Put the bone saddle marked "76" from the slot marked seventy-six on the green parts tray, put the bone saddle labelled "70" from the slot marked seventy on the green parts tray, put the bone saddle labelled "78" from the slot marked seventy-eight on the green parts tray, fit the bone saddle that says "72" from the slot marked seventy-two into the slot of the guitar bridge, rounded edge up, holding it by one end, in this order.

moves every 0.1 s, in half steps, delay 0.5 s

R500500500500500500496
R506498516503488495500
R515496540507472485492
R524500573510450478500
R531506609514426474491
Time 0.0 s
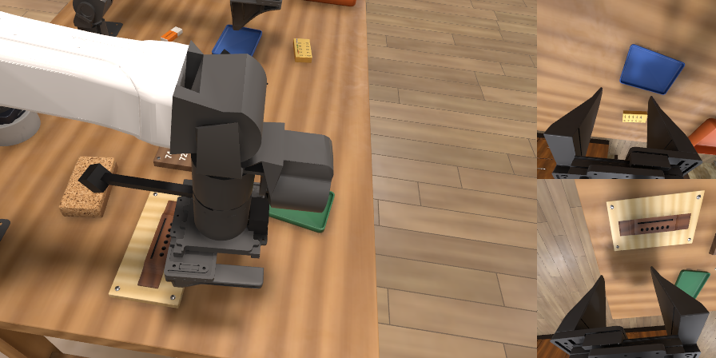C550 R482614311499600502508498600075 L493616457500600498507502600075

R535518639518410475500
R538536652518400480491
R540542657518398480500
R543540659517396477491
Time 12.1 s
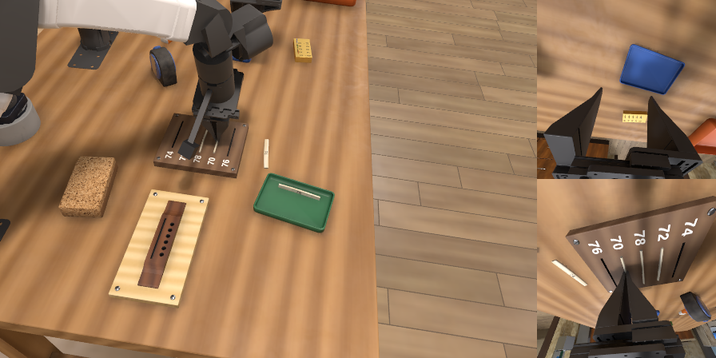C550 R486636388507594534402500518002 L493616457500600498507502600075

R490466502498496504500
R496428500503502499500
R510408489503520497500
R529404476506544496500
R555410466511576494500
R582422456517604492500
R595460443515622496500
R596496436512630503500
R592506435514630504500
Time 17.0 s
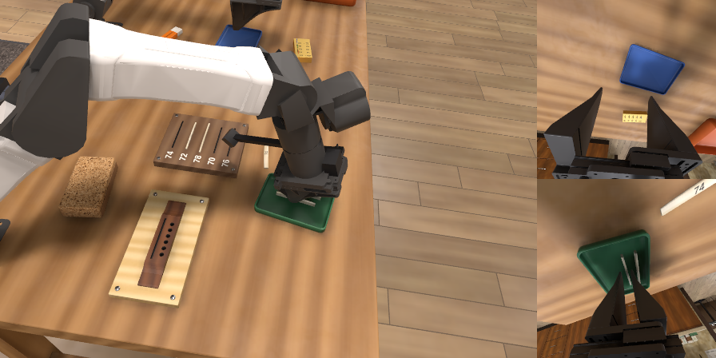C550 R522636355537593502536483592015 L493616457500600498507502600075

R413438588497364474500
R417458585497364474500
R414480577493364477500
R409492573492366479500
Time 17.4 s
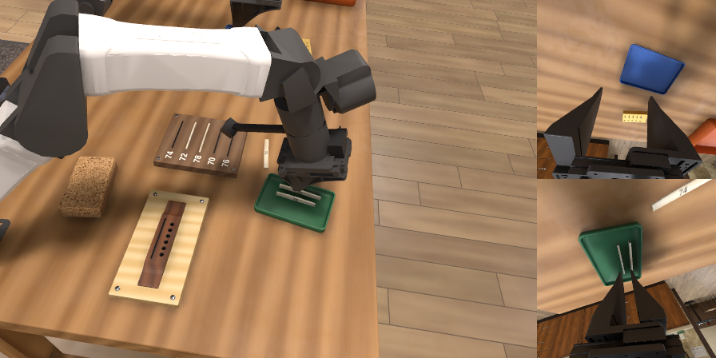C550 R522630357538592505524485596017 L493616457500600498507502600075

R404492570492366483500
R399488566493370486500
R402486565496380485500
R404490559495394487500
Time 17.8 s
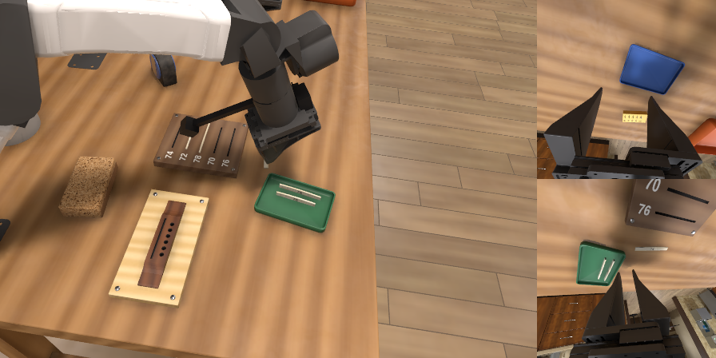C550 R508623368535591524468488594020 L493616457500600498507502600075

R424500551496422485500
R449506543497450483500
R467510529500476487500
R481508522502492490500
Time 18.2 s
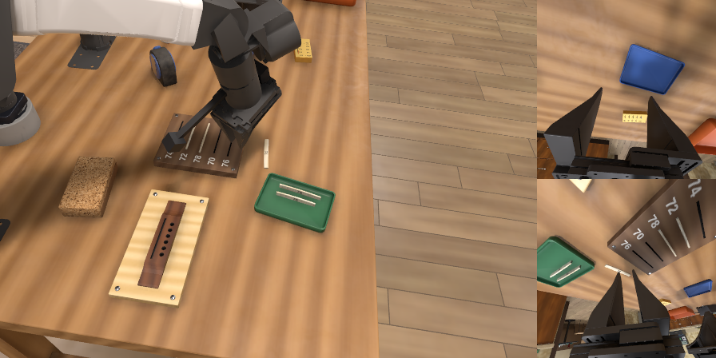C550 R495625378521591535420495560020 L493616457500600498507502600075

R493496515
hold
hold
R503478508
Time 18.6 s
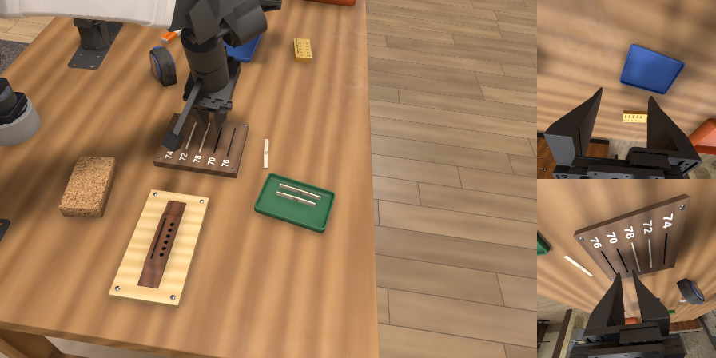C550 R482627386509592538403500523020 L493616457500600498507502600075

R501484507
R497510512504500500500
R490538517504498506500
R488548516503498508500
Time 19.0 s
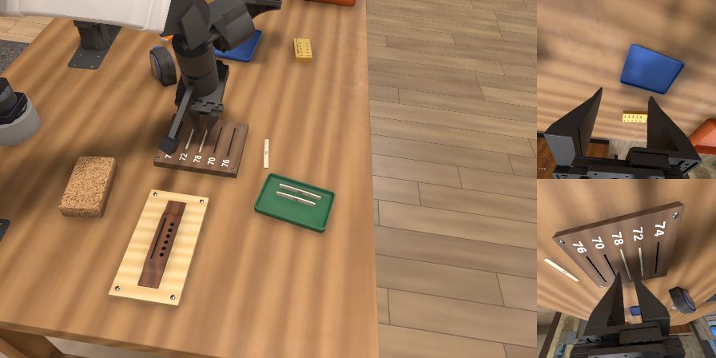C550 R479631388508592538402501519020 L493616457500600498507502600075

R487556514
R481560507499498511500
R479558502497500512500
R481546502
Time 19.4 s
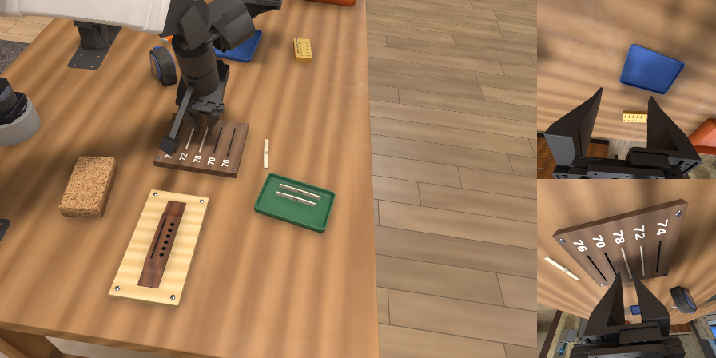C550 R480631389509592539402502519020 L493616457500600498507502600075

hold
hold
R485538504498500508480
hold
